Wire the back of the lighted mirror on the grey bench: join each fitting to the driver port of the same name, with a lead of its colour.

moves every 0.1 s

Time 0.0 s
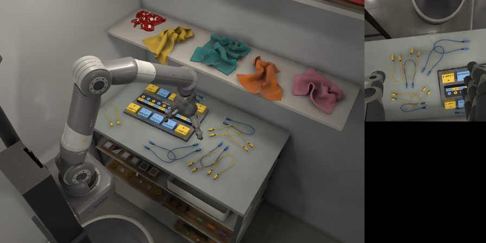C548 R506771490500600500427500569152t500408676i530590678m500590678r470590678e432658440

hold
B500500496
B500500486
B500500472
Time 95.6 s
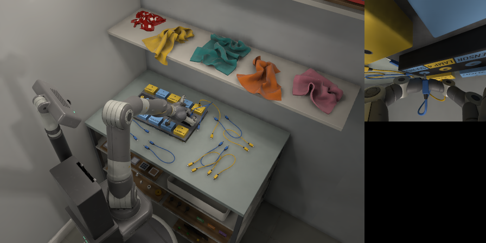C548 R519832561565564540455491589006t500484657i530622659m500513660r470627655e439726464

hold
hold
hold
hold
hold
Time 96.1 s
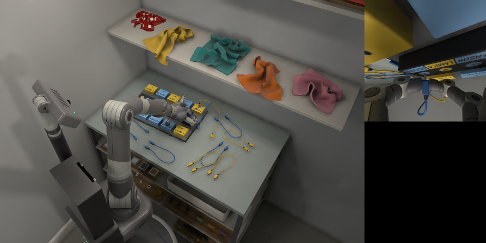C548 R519832561565564540455491589006t500484657i530622659m500513660r470627655e439726465

R500500500i500504496
R500497500
R500495500
R500494500
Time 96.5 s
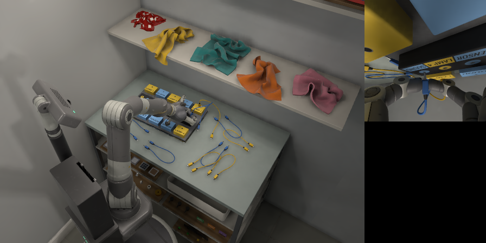C548 R519831561565564540455491589006t500484657i530622659m500513660r470627655e439726464

R500496500501500500500
hold
hold
R500500499i500502498
R501501499
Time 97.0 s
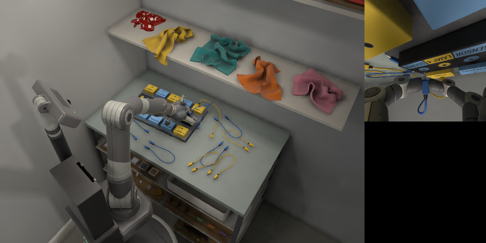C548 R519830561565564541455490589006t500484657i530622659m500513660r470627655e439725463

R501504500
R500506500i500502498
hold
R500501499i500502498
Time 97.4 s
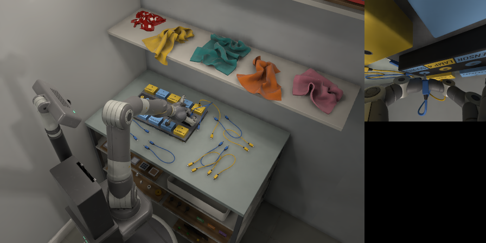C548 R519832561565564541455490589006t500484657i530621660m500513660r470627655e439726464

R499501499
R498501499
R497500498
R497500498
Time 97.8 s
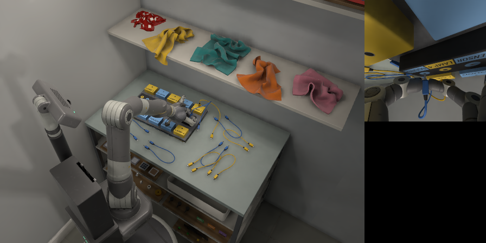C548 R518832561565564541455490589006t500484657i530620661m500513660r470627655e439726464

hold
hold
R499500500
hold
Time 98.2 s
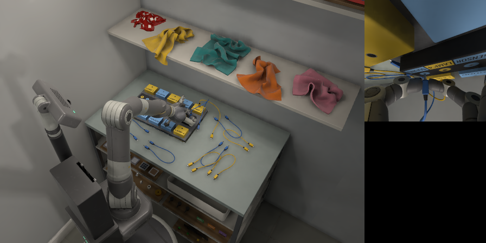C548 R518832561565564541455490589006t500484657i530620661m500513660r470627655e439725463

hold
hold
R500502500
R500504500
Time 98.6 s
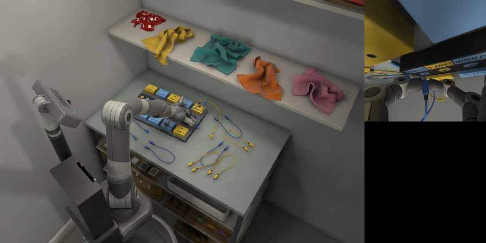C548 R518832561565564541455490589006t500484657i530620661m500513660r470627655e439725463

R500505499
R500505499
R500505500
hold
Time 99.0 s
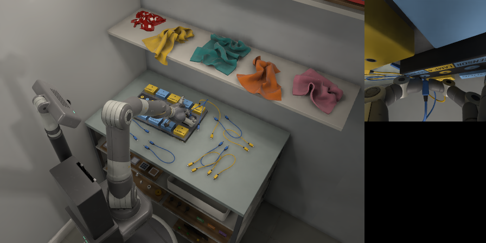C548 R518833560565564541455490589006t500484657i530620661m500513660r470627655e439726464

hold
Ri500502498
R500502500t500503499m500494498
R500501500t500501499i500501499m500498499
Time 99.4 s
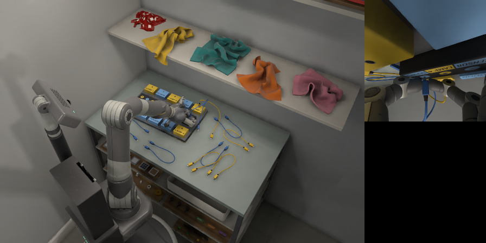C548 R518833560565564541455489589006t500484657i530620662m500513660r470627655e439726464

R501500500t500499500i500501500m500501500
Rt500498500m500502500
R501500499499500500500t500497500m500502500
R501499499497500504500t500498500i500502498
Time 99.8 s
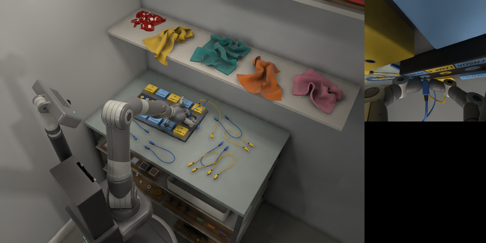C548 R518833560565564540455490589010t500482657i530620661m500516660r470627655e439726464

R501497500495499508500i500504497
R500495501494498509500i500500501m500500499
R500494501494499509500i500499501
R500495500493499511500i500498502
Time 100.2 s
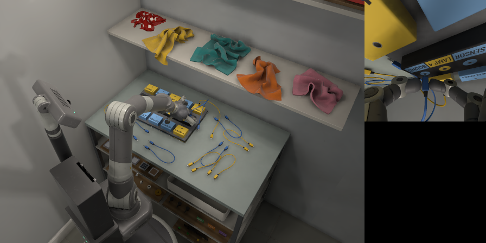C548 R518832560556575535455492589012t500481657i530621660m500516660r470627655e444725461

R500496500492499513500i500502498m500501501r500499501
R500495500492498514500t500499501i500504496m500501501
R499495501492498514500
R500494501491499515500i500503497r500499501
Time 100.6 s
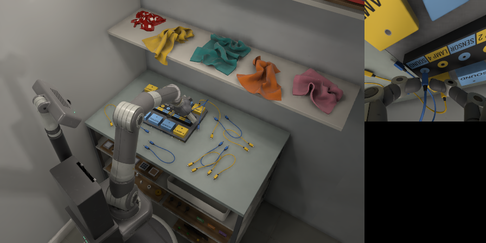C548 R517830560539588527455493589013t500481657i530622659m500517660r470626656e451726462

R500493500489499518500r500499501
R500493500489498519500
R500496500493499512500
hold
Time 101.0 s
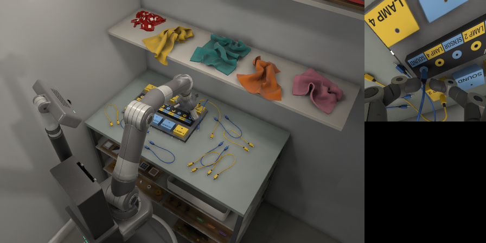C548 R516827560517597515454494589013t500481657i530624657m500517660r470625657e460730467

R500500500499500501500
hold
hold
R501500499t500505500m500495500
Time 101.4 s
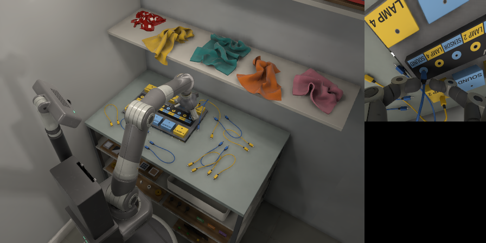C548 R516827560515598514454494589013t500481658i530624657m500517660r470625657e460731468

R502501499
Rm500495500
Rt500504501m500495500
Rt500499500m500499499
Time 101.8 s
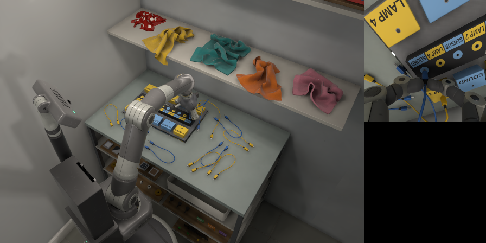C548 R517827560516598514454494589005t500485658i530624657m500513661r470625657e460731468

Rt500507496i500497503m500487493r500498502
Rt500514491i500494505m500476484r500494505
R499501500t500519487i500493506m500470478r500491507
R499503500i500492506r500492507
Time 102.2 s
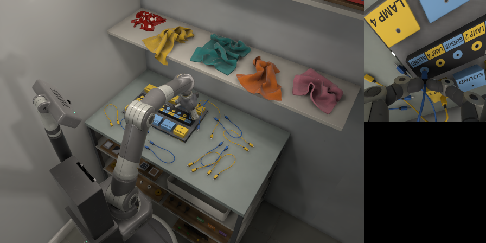C548 R517827560516598514454494589003t500485658i530619661m500511660r470619662e460731468

R499506500t500520486i500492506m500470477r500492506
R500509501t500520487i500492506r500492506
R500511501500500500500i500492505r500492505
R500513500i500492505r500492505
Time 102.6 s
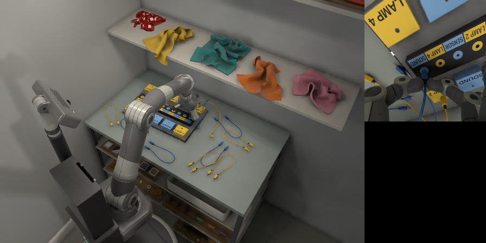C548 R517828560516598515454494589004t500485658i530610668m500512660r470610669e460731468

R500516500i500492505r500493504
R500518501i500492505r500492504
R501517501i500492504r500494503
R501516501m500469478r500494503
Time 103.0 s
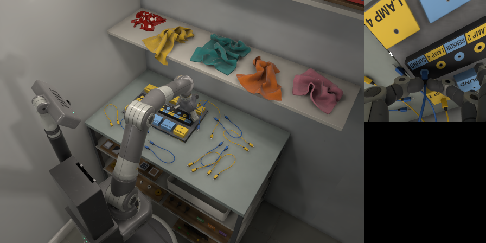C548 R517829560517597515454494589004t500485658i530602673m500512660r470602673e460731468

Ri500496502r500494503
Ri500497501
hold
R501514501t500519488m500469479r500499500
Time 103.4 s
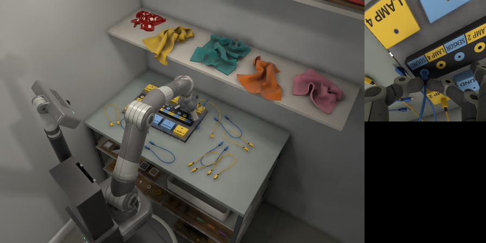C548 R517830560517597515454494589004t500485657i530595676m500512660r470595676e460731468

R501508500t500514491i500507496m500477485r500507496
R500500499t500504497i500520489m500492495r500517491
R497498498501500499500t500496500i500522487m500504500r500522487
R493496495503500496500t500495500i500520486m500506500r500519487
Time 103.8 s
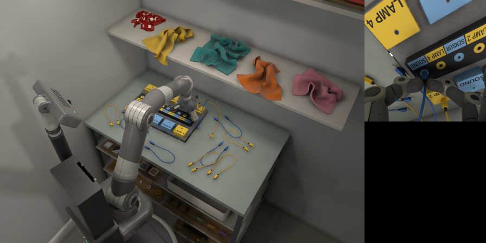C548 R516829560518597516454494589006t500484657i530614665m500513659r470613666e460731467

R489492492505499493500t500495501i500513490m500507501r500513490
R487491489507496492500m500504501r500509493
R491493484509489494500t500499500i500504497
R497496481510482497500
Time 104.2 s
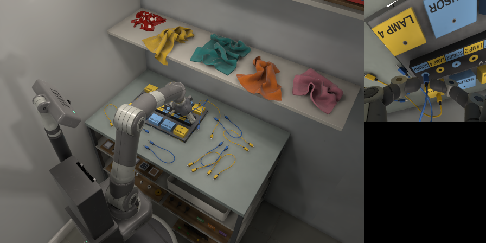C548 R512826554524592529443489582014t500480658i530625657m500518660r470624658e452724456

R503498484509481500500r500501499
R506500488507483502500
R508501490506483503500
R509501490506483504500
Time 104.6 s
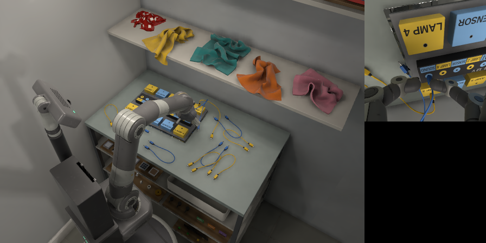C548 R514825549512589545424480562015t500480658i530625657m500518660r470623658e452722446

R511502493506483504500
R512503495506482505500
R513504496506482505500
R518504499506479507500
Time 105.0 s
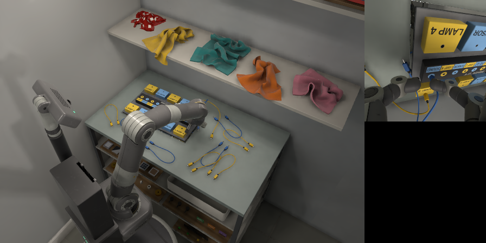C548 R519827547493584553412469537015t500480658i530625657m500518660r470623658e461724446

R522507504506475509500
R527510510505476510500
R525511516503479509500
R522511519502483507500
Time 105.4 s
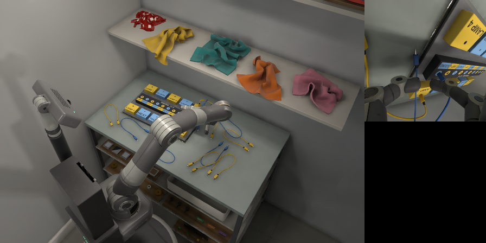C548 R529830552463578551410456503015t500480658i530625657m500518660r470623658e486736452

R517511518501488506500e541536516
R512507513500493504500e529527509
R506503507e513513503
hold
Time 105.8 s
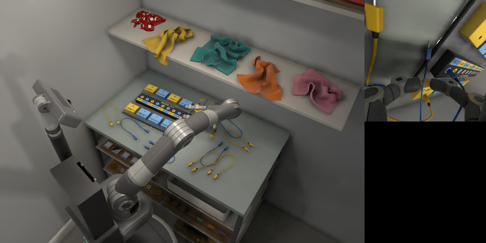C548 R533833557455576547413451495015t500480658i530625657m500518660r470623658e499748457

hold
hold
R498503502
R496505504e503503499
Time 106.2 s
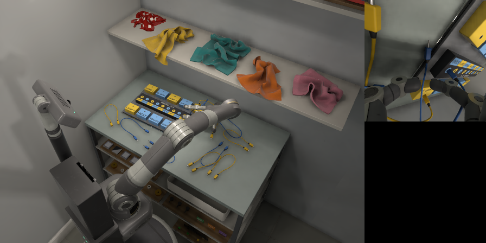C548 R533833557455576547413451495015t500480658i530625657m500518660r470623658e499748457

R495508508e507505497
R495510509e508507497
R494509508e506506498
R495507505e504504498
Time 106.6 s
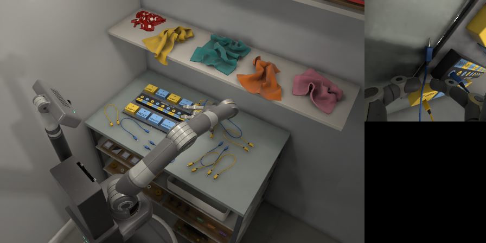C548 R530837561455576547413452495015t500480658i530625657m500518660r470623658e502751456

R498503502
hold
hold
Rt500504500m500496500
Rt500505500m500495500
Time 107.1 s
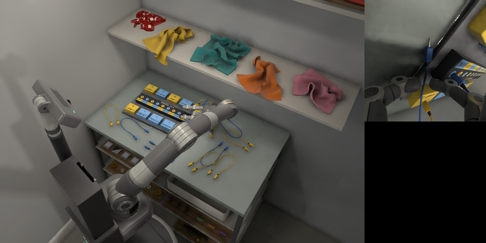C548 R530838561455576547413452495013t500481658i530625657m500517660r470623658e503752456

Rm500495500
Rt500504500m500495500
Rt500503500m500495500
Rt500503500m500495500
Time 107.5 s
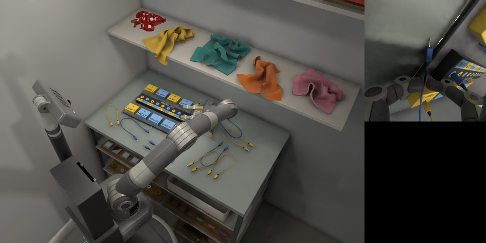C548 R530838561455576547413452495001t500486658i530625657m500510660r470623658e502752456

Rt500504500m500495500
Rt500504500m500495500
Rt500504500m500494500
Rt500505499
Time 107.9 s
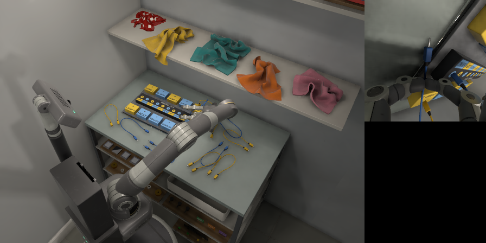C548 R530838561455576547413452495000t500488659i530625657m500507662r470623658e502752456

Rt500501499m500497498
Rt500505496i500498502m500492494r500499500
Rt500509494i500494505m500486491r500496503
Rt500511493i500491508m500484489r500493506
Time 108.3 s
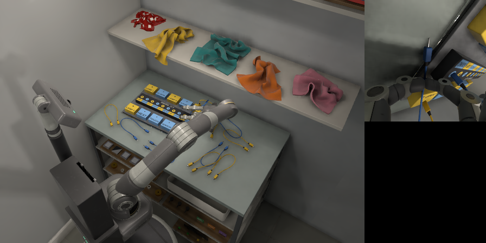C548 R530838561455576547413452495000t500488659i530621660m500507662r470617663e502752456

Ri500492507r500493505
Ri500492506r500495504
Rt500510494i500492506r500495503
Ri500494504r500494504
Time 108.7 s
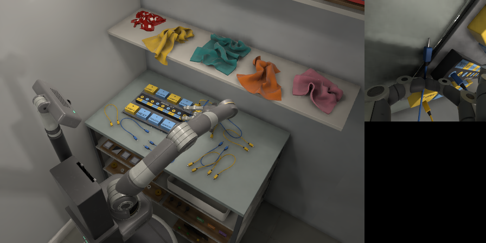C548 R530838561455576547413452495000t500489659i530609669m500507662r470610669e502752456

hold
R500499499r500494504
R501497497i500502499
R503495493499499499500
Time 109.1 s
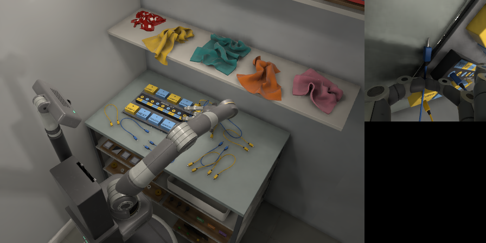C548 R530837560455576547413452495000t500489659i530605672m500507662r470604673e502751456

R503493489498499499500r500499500
R502493484498499498500
R500495478497499498500
R498496473496500498500r500497501
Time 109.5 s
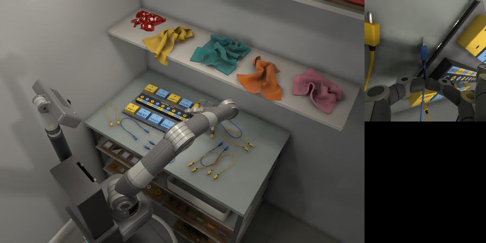C548 R531835552457579544411454496000t500489659i530607671m500507662r470603673e500747453

R495498471496500498500r500495502
R493500469496500497500r500495502
R492502468495500497500r500495502
R491502468494501497500r500496502
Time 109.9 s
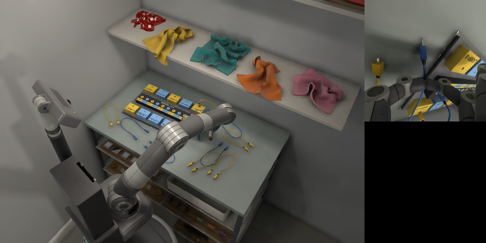C548 R528835540460583539410457499000t500489659i530607671m500507662r470597675e493739446

R491503469494501496500
R491505470494501495500
R490506471493501494500
R491506473493501494500
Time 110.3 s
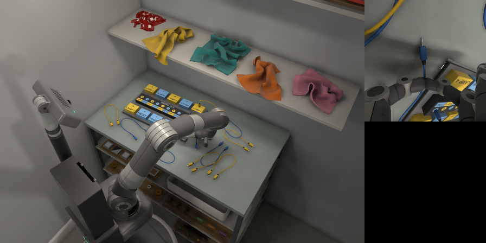C548 R523837525469590531406466505000t500489659i530607671m500507662r470595676e482732442

R493506478494501494500
R495506484496501495500
R496505491497501497500
R499503496498500498500
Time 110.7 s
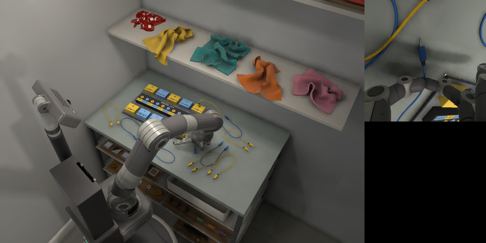C548 R521840518475593527404472508000t500489659i530607671m500507662r470595676e475728440

hold
hold
hold
hold
hold
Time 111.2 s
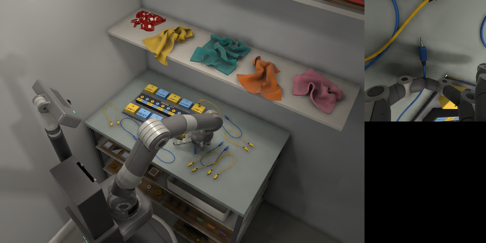C548 R521840518476593526404473508000t500489659i530607671m500507662r470595676e475728440

R500498500t500509494i500503498m500486490r500502499
R500497500t500502496i500509494m500495494r500513493
Rt500493498i500509493m500508497r500524485
R500499499t500489499i500515488m500513499r500522486
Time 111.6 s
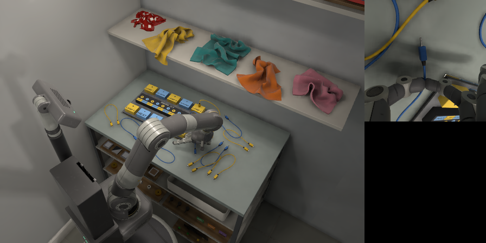C548 R521839518476593526404473508000t500488657i530611668m500508659r470606670e475728440

R499497498498500499500t500488501i500513489m500513500r500516489
R499493496495500497500t500493501i500512490m500508501r500510493
R497489493490501494500t500498500r500506495
R496488490485501491500
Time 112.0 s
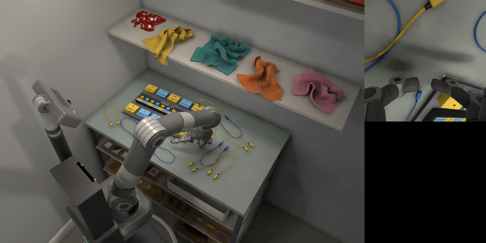C548 R521837516480596519403478511020t500478658i530623659m500520660r470624658e471726441

R497490490485501491500i500502498
R499494492488502493500
R500497495493501497500
R499499499497500499500i500502498
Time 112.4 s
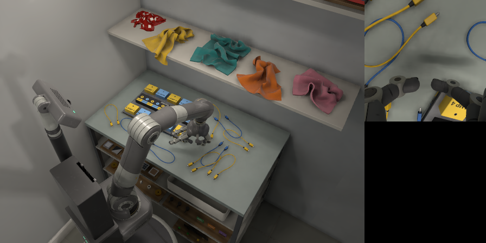C548 R520834512490599502402489515019t500478657i530623659m500520660r470623659e467725444

R500500500
hold
R501500501501500501500t500502500i500502498m500497500
R503498506504499502500m500497499r500501499
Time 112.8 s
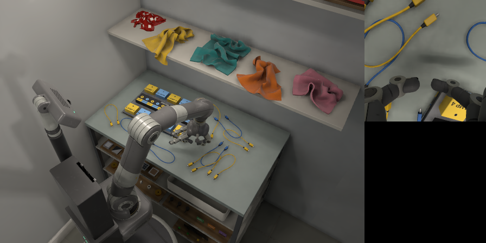C548 R520834512489599502402489515019t500478657i530622659m500520660r470623659e467725444

R507496512507499504500m500497500r500502498
R513494522512499507500t500502499i500502498m500496498r500501499
R518492532517498510500t500501501i500503497m500500501r500502498
R520492540519498512500t500502499i500502498m500497499r500501499
